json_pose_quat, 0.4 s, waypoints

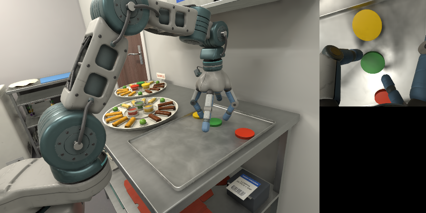R 633 -81 36, 0 0 -100, 50 -86 -1, 59, tips 0 -39 158, 124 0 138, 0 39 158, -124 0 139. Base. Camera 187 -472 320, 48 80 -37, 82 -56 -14
{"arm": {"position": [0.633, -0.081, 0.036], "rotation": [0.003, -0.966, -0.260, 0.002], "gripper": 0.059, "thumb": [0.000, -0.039, 0.158], "index": [0.124, 0.000, 0.138], "middle": [0.000, 0.039, 0.158], "ring": [-0.124, 0.000, 0.139]}, "base": [0.000, 0.000, 0.000]}

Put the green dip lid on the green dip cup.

{"arm": {"position": [0.633, -0.081, 0.022], "rotation": [0.001, -0.966, -0.259, 0.000], "gripper": 0.060, "thumb": [0.000, -0.040, 0.158], "index": [0.123, 0.000, 0.139], "middle": [0.000, 0.040, 0.158], "ring": [-0.124, 0.000, 0.138]}}
